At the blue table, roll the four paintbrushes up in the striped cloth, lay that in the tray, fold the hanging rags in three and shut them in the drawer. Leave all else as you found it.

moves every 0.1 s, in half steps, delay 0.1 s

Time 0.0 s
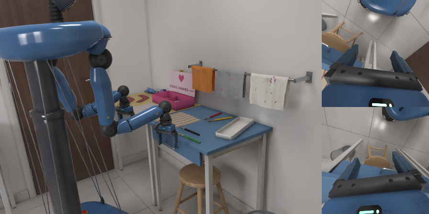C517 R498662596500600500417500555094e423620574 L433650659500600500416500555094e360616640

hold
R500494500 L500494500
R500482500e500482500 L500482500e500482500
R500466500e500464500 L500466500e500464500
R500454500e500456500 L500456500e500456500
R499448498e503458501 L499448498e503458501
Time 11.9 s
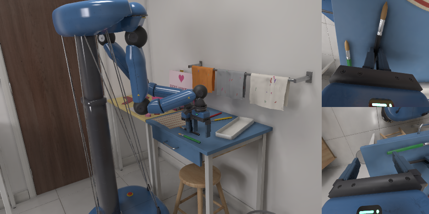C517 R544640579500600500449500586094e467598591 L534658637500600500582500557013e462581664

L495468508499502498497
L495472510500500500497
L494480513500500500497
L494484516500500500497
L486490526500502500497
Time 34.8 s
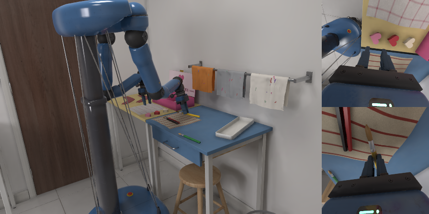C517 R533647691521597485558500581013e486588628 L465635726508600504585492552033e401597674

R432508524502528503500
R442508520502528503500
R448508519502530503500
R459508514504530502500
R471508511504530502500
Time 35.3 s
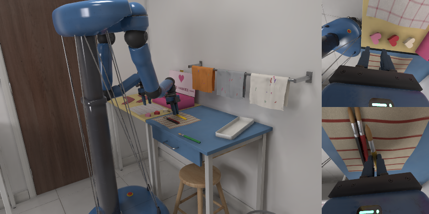C517 R516649697514597482579500561013e482587631 L465635726508600504585492552033e401597674

R481510507502520503500
R489512505
R492516503
R494516502
R496514500
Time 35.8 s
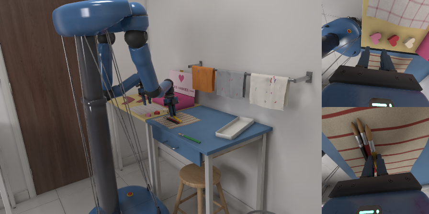C517 R511653698510598482586500552013e481587633 L465635726508600504585492552033e401597674

R498510501
hold
R500502500500500500510
R500500500500500500507
hold
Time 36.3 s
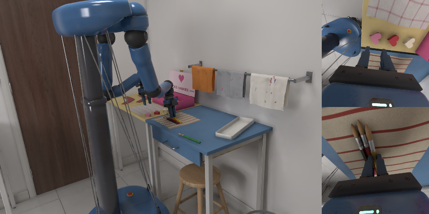C517 R511655699511598482586500552013e481586634 L465635726508600504585492552033e401597674

hold
hold
hold
hold
hold
R500488500
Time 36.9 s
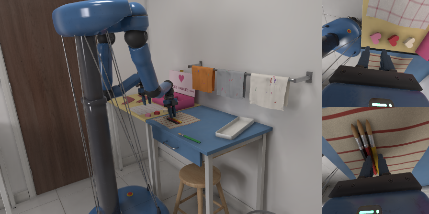C517 R511655699511598482586500552020e481586634 L465635726508600504585492552033e401597674

R502474499500500500503
R503474498
R505480497500498500500
R504486495501484502500
R503490493501470502500
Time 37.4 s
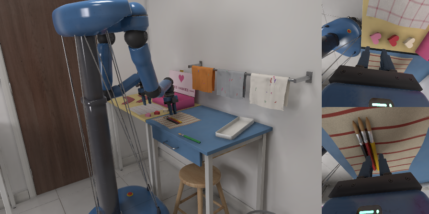C517 R512649698511598483584500554023e481587633 L465635726508600504585492552033e401597674

R504492491501466502500
R504494488501464502503
R505494485499464503500
R504494483499466503500
R507494481502466503500
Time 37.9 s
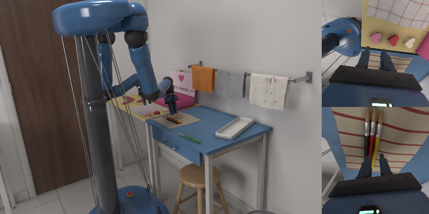C517 R513647695513598487562502579026e480590627 L465635726508600504585492552033e401597674

R508496479502464503500
R506496475499464503500
R506496472499466503503
R508496471501466502500
R507496470501464502504
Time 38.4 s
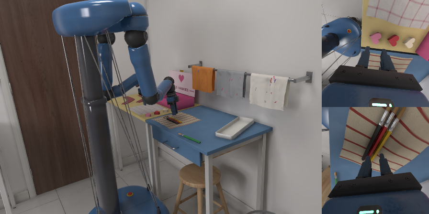C517 R515646688514599494528502596026e478594617 L465635726508600504585492552033e401597674

R507496467499464503500
R510496463499466503500
R509498461499466503500
R509498459499464503503
R510498456501464502500
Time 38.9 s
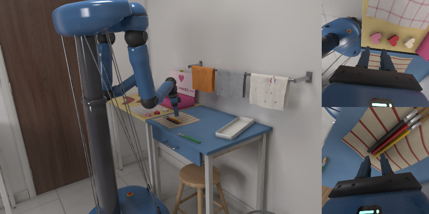C517 R518645677513599498494503600033e476596607 L465635726508600504585492552033e401597674

R510498456502466503500
R511498453499466503500
R511498450499464503500
R510500449499464503500
R511500446501466502503
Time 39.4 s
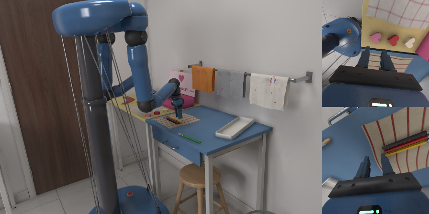C517 R521645665510599503464501593033e472598598 L465635726508600504585492552033e401597674

R511498443501466502500
R511498446499466503500
R506500468499480503500
R501502490500494500500
R500500500
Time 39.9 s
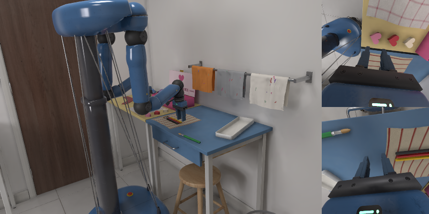C517 R523645653507600506441499581036e467598590 L465634726508600504585491552033e401597674

hold
hold
hold
R504500476497484499500
R508500452497468499500
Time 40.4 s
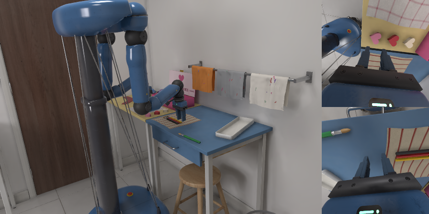C517 R523645653507600505439500580036e467598590 L465635726508600504585492552033e401597674

R509500442498464501500
R508502445498464501500
R507502451497464499500
R507502451497464499500
R508504452497464499500
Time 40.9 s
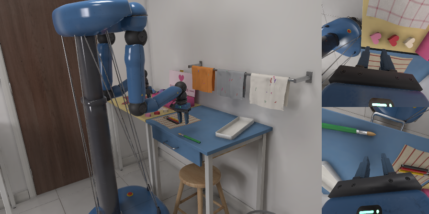C517 R526645636504600505414501551036e461598586 L465634726508600504585492552033e401597674

R507504455497464499500
R507504458497464499500
R505504459497462499500
R506504461497462499500
R505504464496464500500
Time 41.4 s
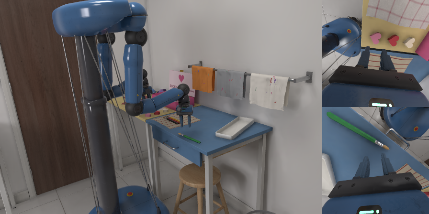C517 R528646626503600505402502521036e457597585 L465635726508600504585492552033e401597674

R505506466496464500500
R506506468497464499500
R505506471497464499500
R505506473497464499500
R504506476497464499500
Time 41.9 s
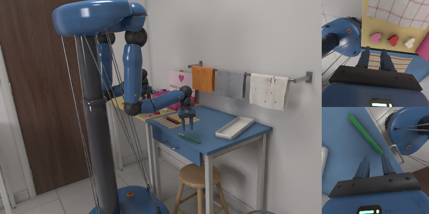C517 R530648617501600503401502486036e455597586 L465635726508600504585492552033e401597674

R503506479497464499500
R501508483497464499500
R502508485497464499500
R501508487497464499500
R502508492497466499500
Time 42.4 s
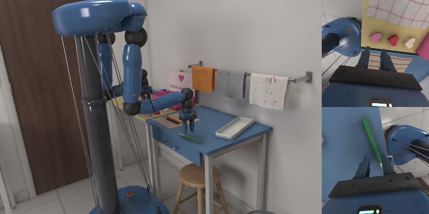C517 R530650612501600501412501453036e454597586 L465635726508600504585492552033e401597674

R503510493498480501500
R501510494500494500500
R500514496
R500516496
R501518494
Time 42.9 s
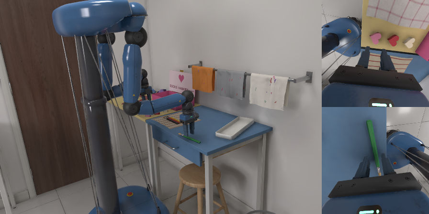C517 R531654610501600500419501442036e454597587 L465635726508600504585492552033e401597674

R501520497
R499520498
R502520499
R502512499
R500502500
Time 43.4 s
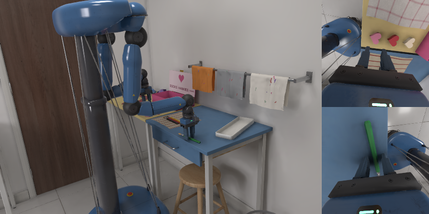C517 R531659609501600500419501442036e454597587 L465635726508600504585492552033e401597674

hold
hold
R500500500500500500496
hold
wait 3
R500500500500500500496
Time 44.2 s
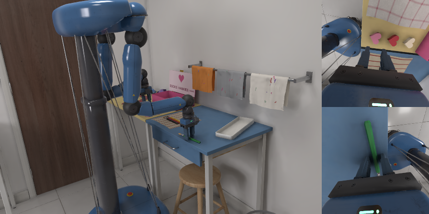C517 R531659609501600500419501442032e454597587 L465635726508600504585492552033e401597674

hold
R500498500500500500496
hold
R500500500500500500496
hold
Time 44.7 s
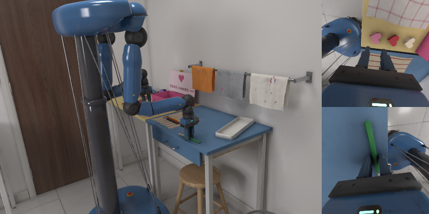C517 R531659609501600500419501442020e454597587 L465635726508600504585492552033e401597674

R500500500500500500496
hold
R500500500500500500496
hold
R500500500500500500496
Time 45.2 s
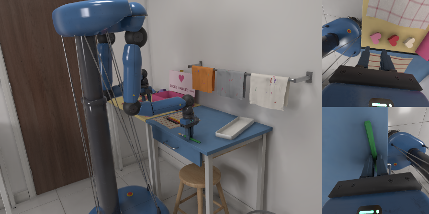C517 R531659609501600500419501442013e454597587 L465635726508600504585492552033e401597674

hold
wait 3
R499486503
R497472507
R496470512
R495472515
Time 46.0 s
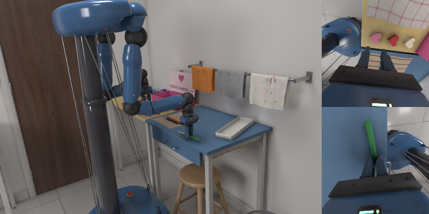C517 R530655611501600500419501442013e454597587 L465635726508600504585492552033e401597674

R496476519
R493482523499500503500
R490488530
R490492537
R487494551500502500500
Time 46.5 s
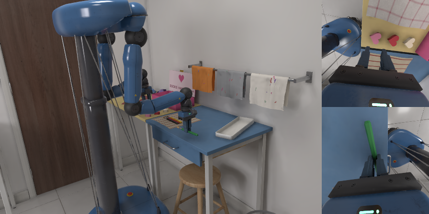C517 R528650618500600499419499442013e456597586 L465635726508600504585492552033e401597674

R483496563
R481496574502502499500
R479494582
R477494588501502502500
R476496593
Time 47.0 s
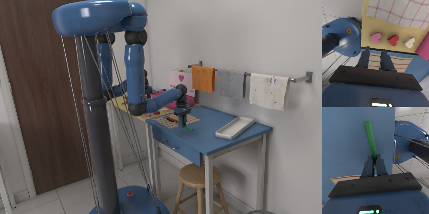C517 R522649639500600499417500444013e463598587 L465634726508600504585491552033e401597674

R476496596501502502500
R475496599
R474496597503502501500
R476496593503504501500
R478498589
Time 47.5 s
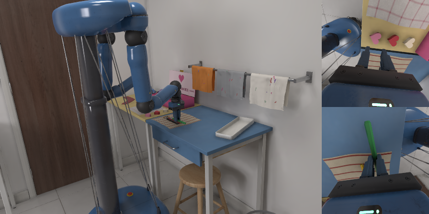C517 R516648663500600500416500445013e471598596 L465635726507600504585492552033e401597674

R480498584500502500500
R482496573
R485498562501502502500
R488498548
R491498534500502500500
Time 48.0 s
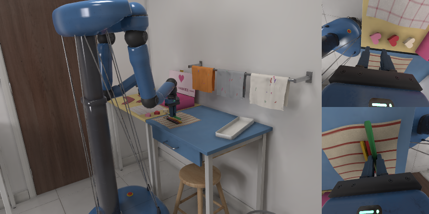C517 R510648685500600500415499447013e477595612 L465635726508600504585492552033e401597674

R493502526
R496506519
R498508515
R497514514
R496516512
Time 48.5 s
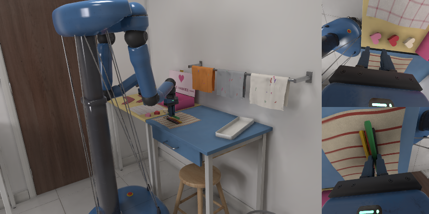C517 R509649690500600499415500448013e478594616 L465635726508600504585492552033e401597674

R498518508
R499522506
R498520504
R498512501
hold
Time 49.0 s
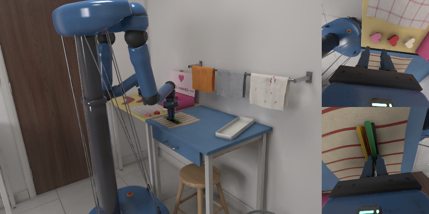C517 R508655692500600500415500448013e478593618 L465635726508600504585492552033e401597674

hold
hold
R500500500500500500510
R500500500500500500509
hold
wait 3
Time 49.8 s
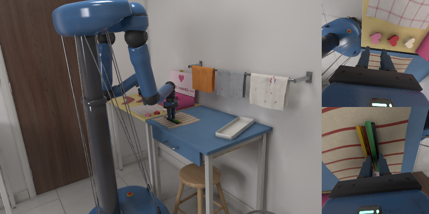C517 R508655692500600500415500448022e479593618 L465635726508600504585492552033e401597674

hold
hold
R502488499 L506502494501500502500
R501476497500500500503 L510506489499500503497
R498474497 L512508485498500504500
R500478496500502500504 L513508483498500504500
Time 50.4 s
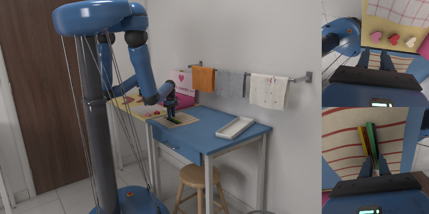C517 R508651691500600500415500448022e478593617 L467636724506600503585493552033e402597675

R500482496 L514510481498500504500
R497488492 L514510481498500504500
R497496488 L514512481498500504500
R494500480 L513512480498500504496
R491502470 L513512480498500504500
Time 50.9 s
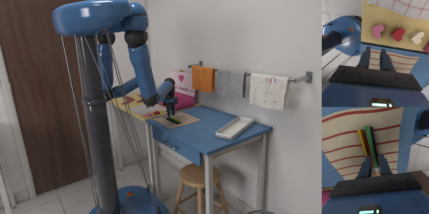C517 R507648689500600500414500448026e477594615 L471639719501600501585498552026e403597678

R487504461 L515514479
R484506456 L517516475498500501500
R483506454 L518518472
R484506456 L520518471
R484508460 L522520467
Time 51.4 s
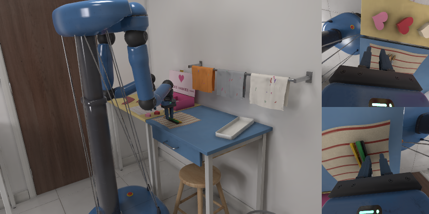C517 R504650678500600500414500448026e474597605 L475643712500600500585500552026e403598679

R488508470 L522522464
R491508478 L521524466
R494508487 L521524470
R497510495 L518524472
R498510497 L512522478
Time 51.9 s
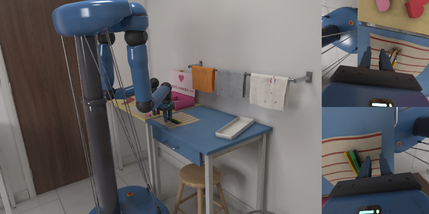C517 R501652671500600500414500448026e471598598 L482651703500600501585500552026e405598681

R498510497 L509520485
R498512497 L508518490
R498512497 L505518492
R499512498 L502516496
R499514498 L501514497
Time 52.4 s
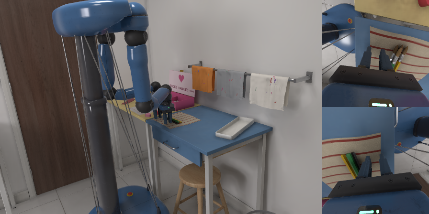C517 R501656670500600500414500448026e470598597 L483656700500600500585500552026e406598682

R500514500 L501514497
R499514498 L501512497
L500508500
R500502500
hold
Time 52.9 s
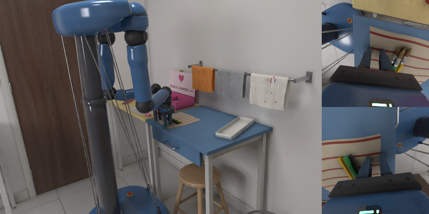C517 R501659670500600500414500448026e470598596 L484659700500600500585500552026e406598682

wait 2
R500502500 L500500500
R500504500 L500502500
R500504500 L500504500
R500504500 L500504500
R500506500 L500504500
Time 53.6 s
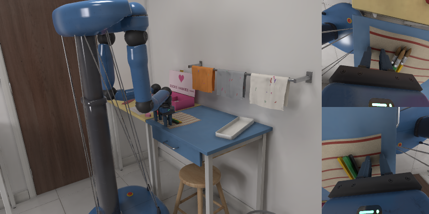C517 R501659670500600500414500448026e470598597 L484659700500600500585500552026e406598682

R500508500
L500506500
R500506500500500500496 L500506500500500500496
hold
R500506500501500502496 L500504500
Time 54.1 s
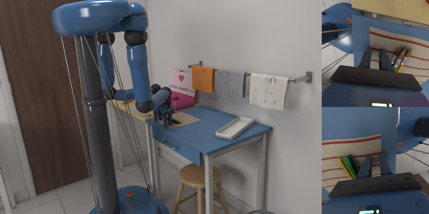C517 R501659670500600500414500448026e470598597 L484659700500600500586500552023e406598682

hold
hold
L500506500
R499506498500500500495 L500506500500500500495
hold
R502506499500500500496 L500504500500500500496
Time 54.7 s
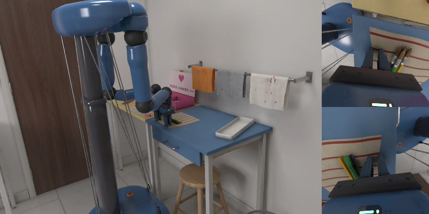C517 R501659670500600500414500448017e470598597 L484659700500600500585500552017e406598682

hold
R502506499500500500496 L501506502500500500496
hold
R502506499500500500497 L500506500500500500497
hold
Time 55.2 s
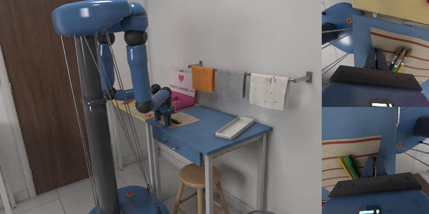C517 R501659670500600501414500448011e470598596 L484659700500600500586500552010e406598682

R500506500499500498497 L500504500500500500497
L500506500
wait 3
R502504499
hold
hold
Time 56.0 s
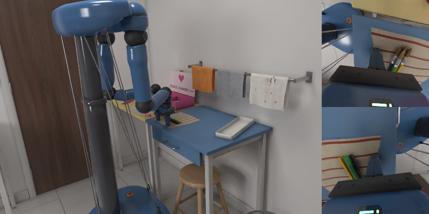C517 R501659670500600500414501448000e470598596 L484659700501600501585499552000e406598682

hold
hold
R499506498
hold
R500504500
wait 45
R502500499 L500500500498500501500
R502496499 L500496500
R500494500 L501494502
R500494500501500502515 L501492502501500502515
R503496501 L504494502
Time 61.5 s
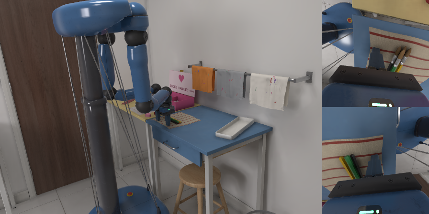C517 R501659670500600500414500448000e470598596 L484659700500600500586500552000e406598682

R507498503500500500531 L507498503500500500531
R509500506 L508502505
R510500505500500500540 L508502505498500501540
R508500505500500500530 L508500505500500500530
R505500504
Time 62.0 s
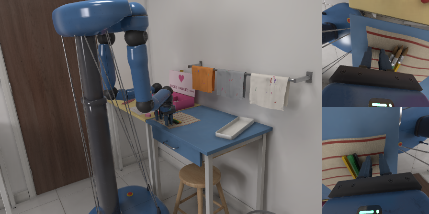C517 R503658671500600500415500448031e471598598 L485658701499600500586501552031e408598682

R504500502 L503500501500500500500
R503502501 L500502500
R500504500 L500504500
R500506500 L500506500
hold
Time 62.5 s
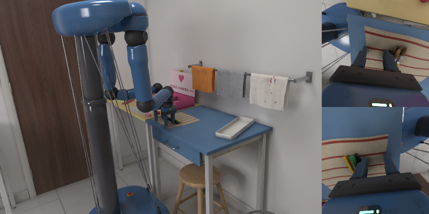C517 R504659672500600500414500448046e471598599 L486659701499600500585501552046e409598682

hold
hold
L500502500
R499504498 L500504500
R500508500 L500506500
R500508500 L500508500
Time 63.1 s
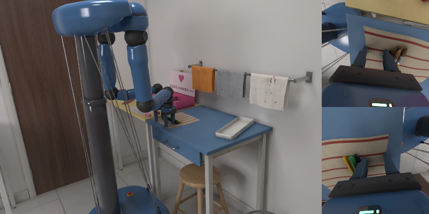C517 R504659672500600500414500448046e471598599 L486659701499600500585501552046e409598682

hold
hold
R500508500500500500494 L500506500500500500494
hold
hold
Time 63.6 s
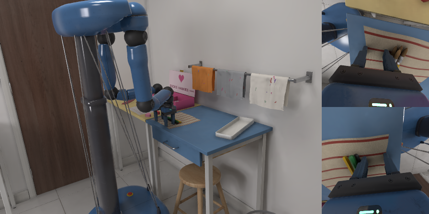C517 R504659672500600500415500448046e471598599 L486659701500600500585500552046e409598682

hold
hold
R500506500500500500497
L500508500
R500508500
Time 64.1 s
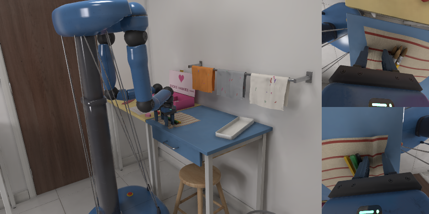C517 R503659672500600500415500448038e471598599 L486659701500600500585500552041e409598682

L500506500
hold
hold
R500508500500500500503
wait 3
R499508498500500500497
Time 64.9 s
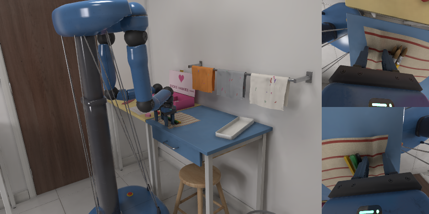C517 R503659672500600500415500448041e471598599 L486659701500600500585500552041e409598682

hold
L500508500
R499508498500500500509
L500506500
hold
R499510498
hold
hold
R500508500
L500508500
hold
L500506500
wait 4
L500508500
hold
L500506500
hold
R499510498
hold
R500508500 L500508500
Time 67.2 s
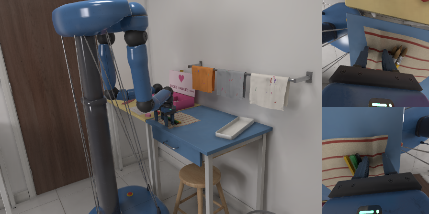C517 R503659672500600500415500448040e471598599 L486659701500600500585500552041e409598682

hold
hold
L500506500
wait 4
L500508500
hold
hold
L500506500
R499510498501500502494 L500506500498500501494
hold
R499508498500500500500 L500508500500500500500
hold
